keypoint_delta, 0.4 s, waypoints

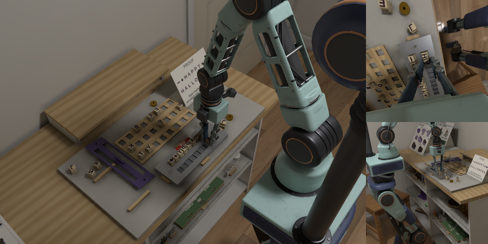R 68 1034 828, 0 100 0, 76 0 -65, 24. Base. Camera 1095, -1 76 66, 100 2 0

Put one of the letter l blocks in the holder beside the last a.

R499486499505500499499500505 B500500500
